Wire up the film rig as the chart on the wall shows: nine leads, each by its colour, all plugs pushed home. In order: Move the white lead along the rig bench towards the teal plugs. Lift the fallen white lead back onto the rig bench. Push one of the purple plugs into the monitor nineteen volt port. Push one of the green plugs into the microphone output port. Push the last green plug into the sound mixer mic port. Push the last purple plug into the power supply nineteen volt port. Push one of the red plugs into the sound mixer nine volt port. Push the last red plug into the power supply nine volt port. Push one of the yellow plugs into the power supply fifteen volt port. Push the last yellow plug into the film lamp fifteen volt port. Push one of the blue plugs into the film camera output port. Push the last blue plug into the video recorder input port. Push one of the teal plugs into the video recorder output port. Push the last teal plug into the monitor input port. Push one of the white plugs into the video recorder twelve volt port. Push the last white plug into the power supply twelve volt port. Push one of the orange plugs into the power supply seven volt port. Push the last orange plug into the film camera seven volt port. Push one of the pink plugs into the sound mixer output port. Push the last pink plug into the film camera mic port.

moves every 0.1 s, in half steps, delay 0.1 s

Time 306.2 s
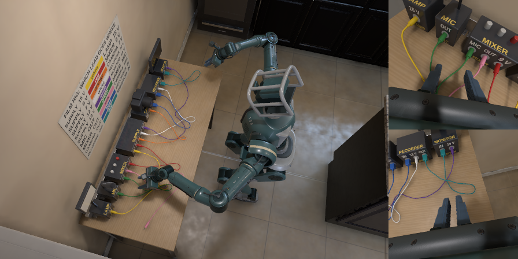C563 R526864551442580515525500597012e621839578 L436893367429570492489500599049e536837332

L522506440501464498500
L522504440500464500500
L524504440500464500500
L524502440500464500500e506498496
L523502442500464500500e505492497
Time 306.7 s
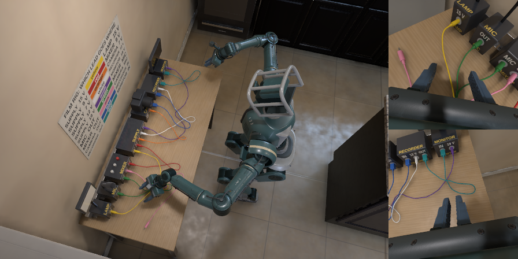C563 R526864551442580515526500597012e621839578 L442894351436571470457500590064e539839329

L524502440500462500500e500498500
L526504441501462498500
L526506441501464498500
L526504441500464500500
L525504443498464499500
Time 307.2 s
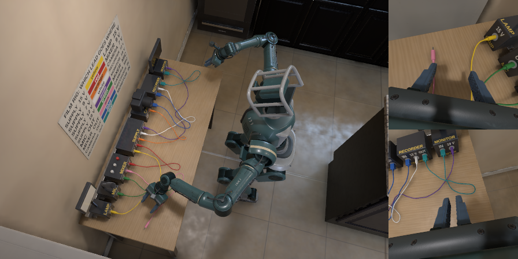C563 R526864551442580515526500597012e621840578 L448894336450571450430500571064e541839328

L522502451500468500500
L519502462500474500500
L512502477
hold
hold
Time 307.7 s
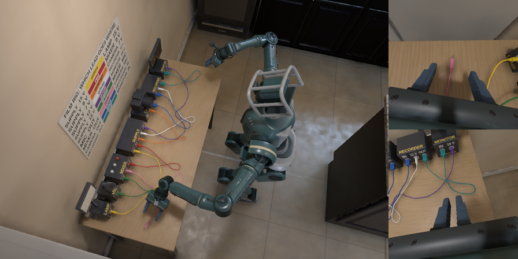C563 R526864551442580515525500597012e621840578 L453895326461570440416500554064e541839328

hold
L493516489500498500462
L486532479500496500500
L480546470501496498500
L478550470500496500500
L483548474500496500500
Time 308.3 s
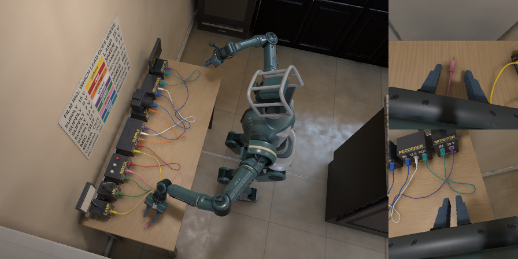C563 R526864551442580515525500597012e621840578 L451899323463570440415500553046e539841330

L487544481
L491534489e487502513
L496526494e491502508
L499512497
hold
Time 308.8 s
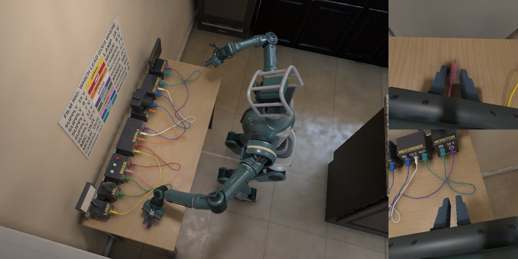C563 R526864551442580515526500597012e621840578 L448911317464571439414500551026e534843333

hold
hold
L499506497
L497504497502500501473
L497502495
hold
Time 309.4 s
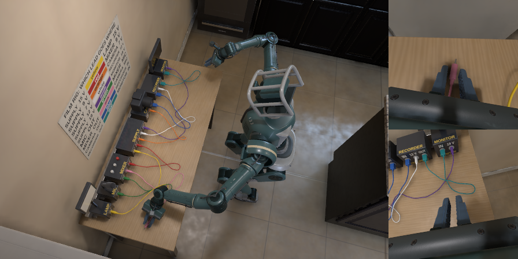C563 R526864551442580515526500597012e621839578 L448911317464570439414500551018e534843333

hold
hold
hold
L500498500
L499476502
L501446504
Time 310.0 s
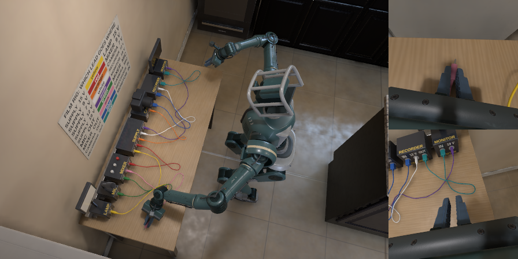C563 R526864551442580515526500597012e621839578 L447911316464570439414500551011e535843333

L503418516500504500500
L505406531500508500500
L504408552498512499500
L505420569498516499500
L506434584500520500500e504472501
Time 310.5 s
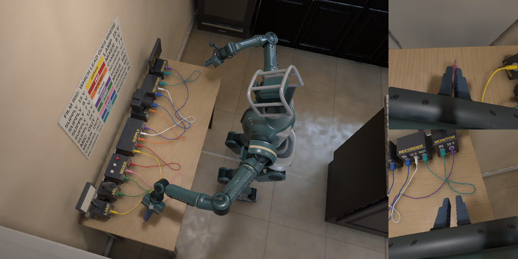C563 R526864551442580515526500597012e621839578 L448891323460571441417500555007e539838330

L508444593500522500500
L507458601500524500500
L508470606500526500500
L509484608501526498500
L508492610500526500500
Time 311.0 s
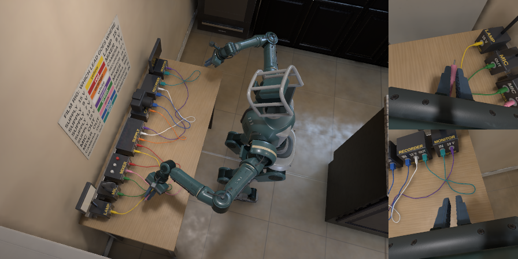C563 R526864551442580515526500597012e621840578 L449877348449570451430500572011e538833331

L508500612500526500500e474486527
L508502612500528500500e473484531
L510502613500528500500e472484535
L510502611500528500500
L510502611500526500500
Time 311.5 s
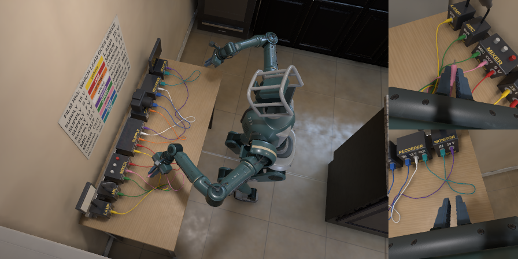C563 R526864551442580515526500597012e621840578 L451877375440570463448500585011e531829339

L510502613501526498500
L510502613500528500500e469486551
L510500613500528500500
L510500611500526500500
L510502613500526500500
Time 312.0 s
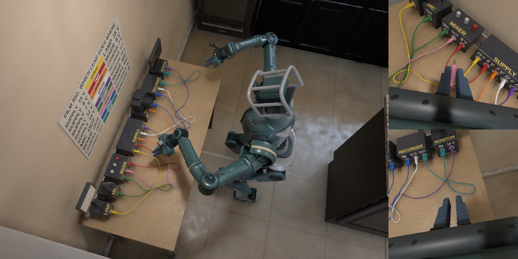C563 R526864551442580515526500597012e621840578 L454877408432570480473500596011e523826351

L510502613500528500500e474492561
L510502611500528500500e477490564
L513508609500526500500
L513520609502526501500
L511532607502526501500
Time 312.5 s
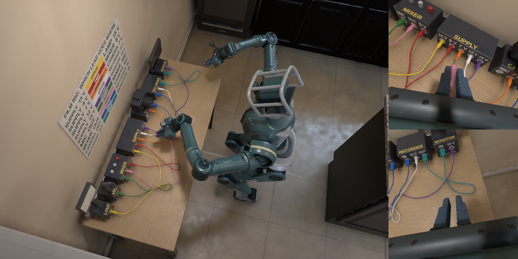C563 R526864551442580515526500597012e621840578 L457878437429571497496501600011e516825368

L508542604500526500500
L506552597500524500500e484524568
L502560591500522500500e488530563
L489566580502518501500e490540564
L473568569502514501500
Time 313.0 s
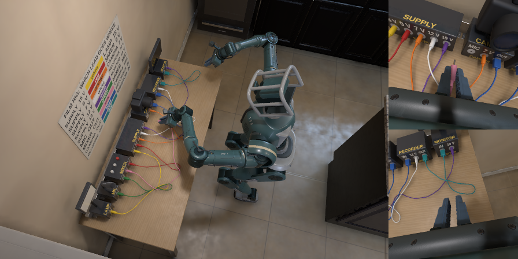C563 R526864551442580515526500597012e621839578 L458888462430571511517500599011e511831386

L462556546500508500500
L461540523500504500500
L472520508
hold
hold
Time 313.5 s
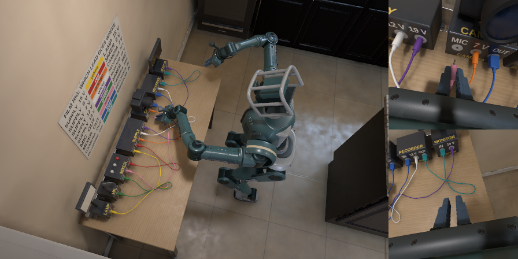C563 R526864551442580515526500597012e621839578 L451903475432571518526500597011e510841397

hold
hold
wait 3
L489500501500502500500
L480500504500506500500
L476502509500506500500
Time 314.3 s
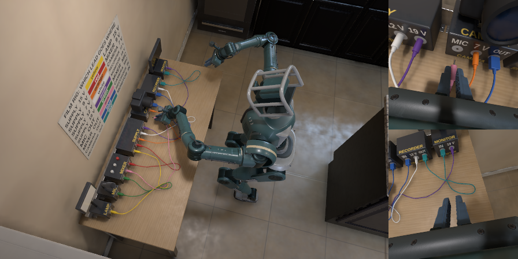C563 R526864551442580515526500597012e621839578 L450903475432571518526500597011e510841397

L476502509500504500500
L481500506
L484498503
L486500504
L488500505
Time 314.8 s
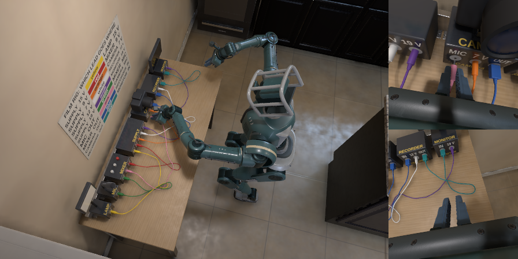C563 R526864551442580515526500597012e621839578 L444903476432571520529500596011e510843399

L488500505
L487500502
hold
L494500500
hold
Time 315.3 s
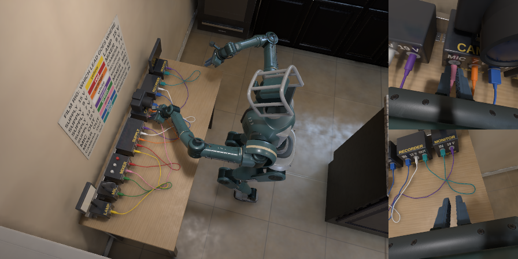C563 R526864551442580515525500597012e621839578 L442903477433571520529500596011e511843401

hold
L487500502501500503500
L480500504501500504500
L475498505
L473498506502500507500
L475500505
L480500504
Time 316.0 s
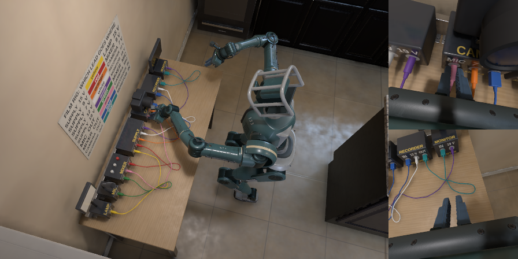C563 R526864551442580515525500597012e621839578 L441903477433571520529500596011e511844402

hold
hold
L475500505
L473500506
hold
L473500506
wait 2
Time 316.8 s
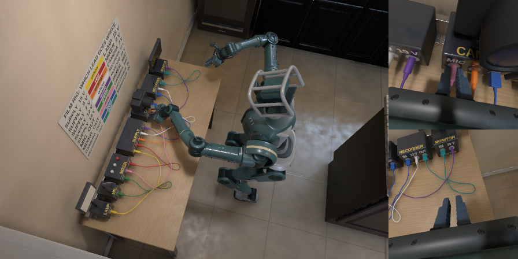C563 R527863551441580515525500597012e621839578 L440903478433571519529501596011e511844403

L480500504
L487500502503500505500
L494502500503500503500
L503502499
L503502499
L503502499500500500500
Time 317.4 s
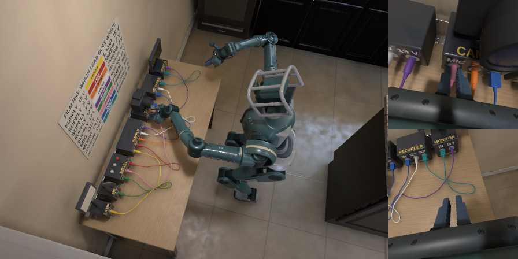C563 R526864551442580515526500597012e621839578 L440903478432571520529500596011e511844402

hold
hold
L503502497498500499514
hold
L503500499
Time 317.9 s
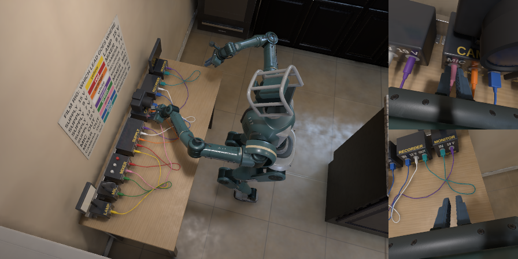C563 R526864551442580515526500597012e621839578 L440903478432571521529500596011e511844402

hold
L504498499
L519482494e499480483
L535462484e498464468
L551446466e499450445
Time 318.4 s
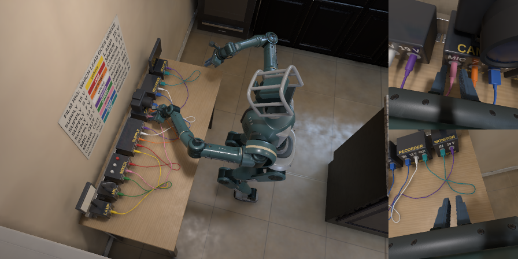C563 R526864551442580515526500597012e621839578 L442902477432571520529500596025e511842400

L559442448501500498500
L555448428499500497500
L549456415499500496500
L543462407497498495500
L540466404497498495487
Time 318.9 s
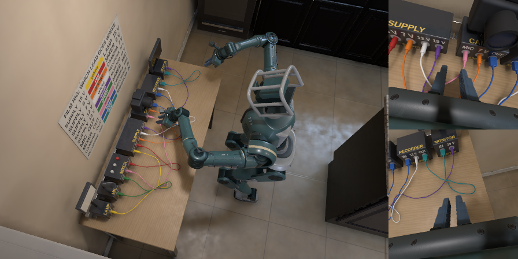C563 R526864551442580515525500597012e621840578 L456888462433572520529500596025e512831380

L538470403497498495500e533474406
L536470402498498493500
L538468403
L539468401497500495500
L537470400497498495500
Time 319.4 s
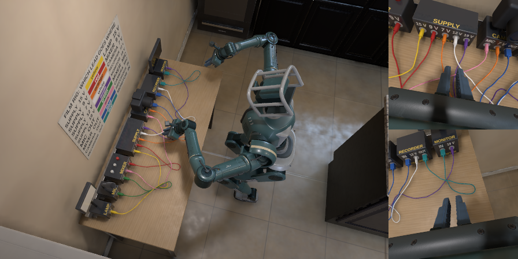C563 R526864551442580515525500597012e621840578 L467879437436575518527500596012e521826355

L537470400497498495500
L537468400497498495500e570512415
L538468403500498494500e577514420
L538470403498498493500
L536470402
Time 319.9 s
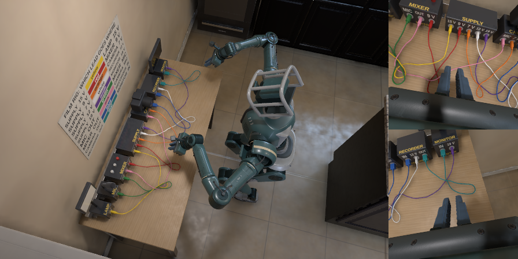C563 R526864551442580515525500597012e621839578 L476871413438577516526500597012e539828332

L534470410497500495500
L529476423
L517486455
L506496483
hold
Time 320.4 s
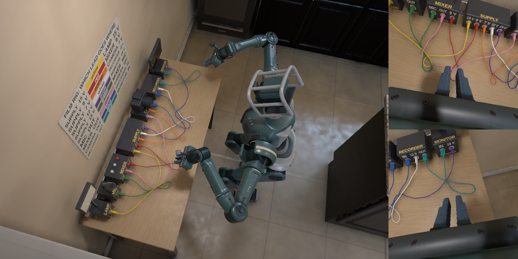C563 R526864551442580515525500597012e621840578 L485864391441579516526500597012e555837320

hold
R500500500500500500540 L500500500501498498540
R500500500500500500540 L500500500501498498540
R500500500500500500540 L500500500500500500540
R500500500500500500540 L500500500500500500540
